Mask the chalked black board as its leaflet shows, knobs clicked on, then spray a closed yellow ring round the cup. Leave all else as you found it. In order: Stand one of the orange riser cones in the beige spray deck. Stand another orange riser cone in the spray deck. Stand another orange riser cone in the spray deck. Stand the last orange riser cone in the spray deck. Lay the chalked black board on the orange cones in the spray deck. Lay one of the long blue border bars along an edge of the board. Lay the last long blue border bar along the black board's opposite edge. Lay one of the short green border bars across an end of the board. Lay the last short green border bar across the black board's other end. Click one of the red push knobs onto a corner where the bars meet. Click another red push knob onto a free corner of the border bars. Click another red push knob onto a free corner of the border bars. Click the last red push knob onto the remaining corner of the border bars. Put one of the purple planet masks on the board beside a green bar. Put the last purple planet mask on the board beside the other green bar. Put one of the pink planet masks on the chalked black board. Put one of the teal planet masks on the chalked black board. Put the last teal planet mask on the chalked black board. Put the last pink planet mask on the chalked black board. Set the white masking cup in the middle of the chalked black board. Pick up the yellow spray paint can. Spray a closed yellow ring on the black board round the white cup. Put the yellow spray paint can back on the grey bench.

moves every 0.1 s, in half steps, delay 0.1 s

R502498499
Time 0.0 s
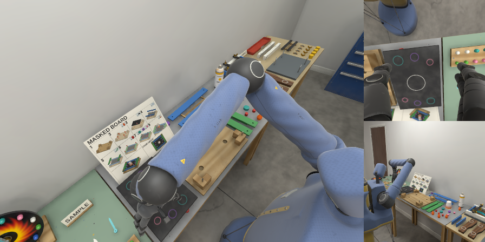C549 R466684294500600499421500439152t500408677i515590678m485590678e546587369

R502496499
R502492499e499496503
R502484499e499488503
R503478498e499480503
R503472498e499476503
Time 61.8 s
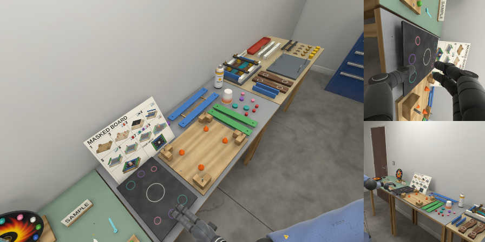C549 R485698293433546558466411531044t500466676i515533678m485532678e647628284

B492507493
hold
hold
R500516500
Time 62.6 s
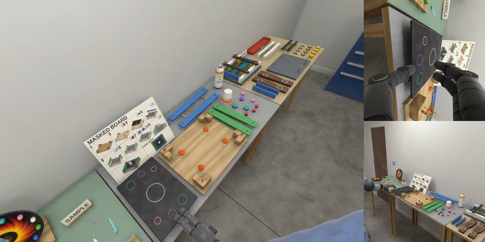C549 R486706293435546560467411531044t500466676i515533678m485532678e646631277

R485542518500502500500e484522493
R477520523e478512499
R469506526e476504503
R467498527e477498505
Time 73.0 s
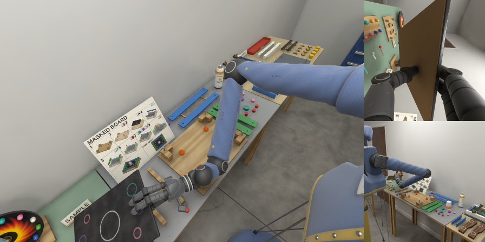C549 R451658295410491457509400503005t500476674i515503677m485503677e556616420

R555486576499490503500
R554488575499490503500
R555488576499490503500t500520495i500471479m500471479e588442557
R556488578499490503500e587438551
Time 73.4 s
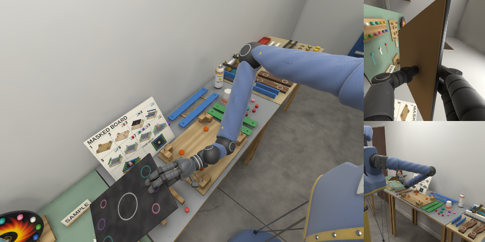C549 R463656312413492451508400503005t500476674i515503677m485503677e573604433

R555488576499490503500e590446544
R557488575499492503500e595450541
R557490575499492503500
R555490576499492503500
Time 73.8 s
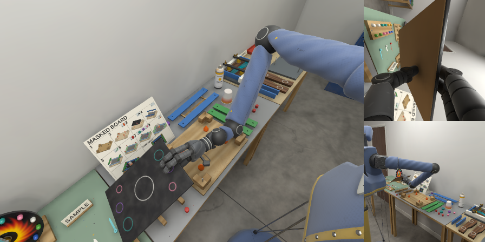C549 R474654327416493445506400503005t500476674i515503677m485503677e592592443

R555490576499492503500e595454526
R556490578498490501500e597456521
R554492575499490503500e621486518
R555496572499492503500e644516511
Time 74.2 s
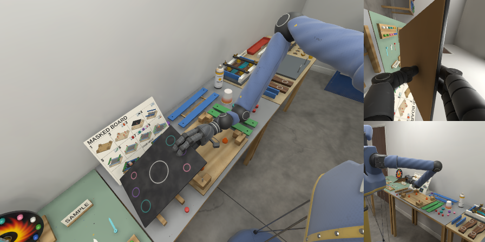C549 R488653346421495440505400502005t500476674i515503677m485503677e612582448

R556494574498492501500e651526502
R557492575498492501500e643526493
R558496577499492503500e636532486
R555494576499492503500e615524482
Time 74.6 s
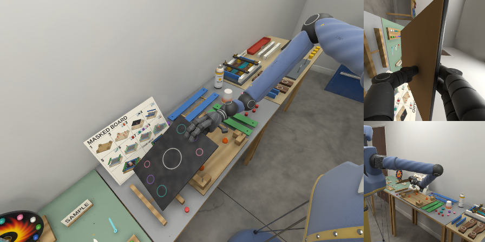C549 R500653362424496435504400502005t500476674i515503677m485503677e643585448

R555498576498492501500e593508484
R554500577498492501500e569494486
R554502575498492501500
R554506575498492501500
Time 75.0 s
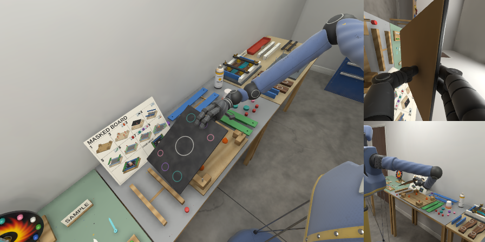C549 R511653377428497431503400501005t500475674i515503677m485503676e664586444

R557510575498492504500
R555512572498494504500
R548516564
R539518549498498501500e508502498
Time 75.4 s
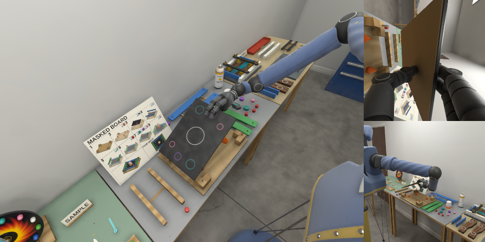C549 R525656396431498427502400501005t500475674i515502676m485503676e674584441

R529522536
R520522525
R514524515498500504500
R510524508t500521493
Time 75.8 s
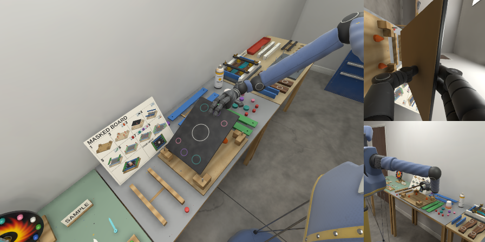C549 R530662404432499427501400500005t500475675i515502676m485502676e676584441

R505516501
R502502499497500502500
hold
hold
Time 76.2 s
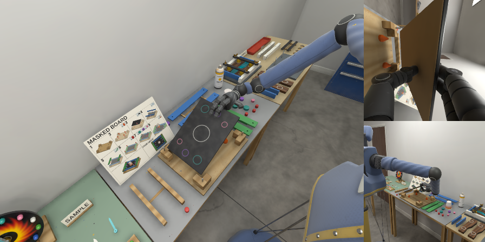C549 R531666405432499427501400501005t500475674i515502676m485503676e675586441

hold
hold
R500494496
R500492496497500502500
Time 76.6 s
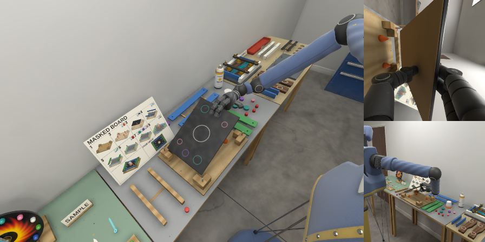C549 R531666405432499427501400501005t500475674i515502676m485503676e675586441

R500492496
hold
hold
R502498499
R505504501500500500500
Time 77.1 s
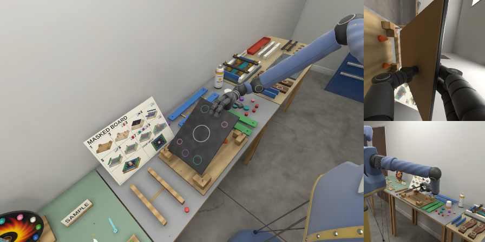C549 R531666405432499427501400501005t500475674i515502676m485503676e675586441

R507506503
R505506501500500500500
R503510498501500502500
R501516497
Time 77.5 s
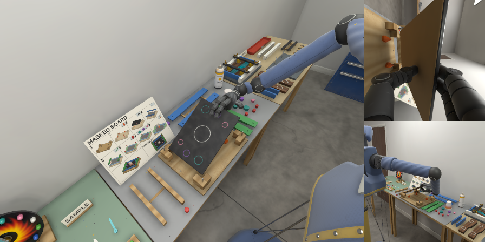C549 R532668406432500427500400500005t500475674i515502676m485503676e675586441

R501522497
R500526496
R500526496
R500526496498500501500
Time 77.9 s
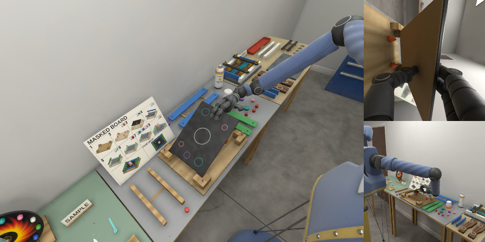C549 R532674406432502427500400498005t500475674i515502676m485503676e672588442

R503526498501500497500
R505526501506500494500
R508522505509500492500e507494500
R509520504513500490500e513488499
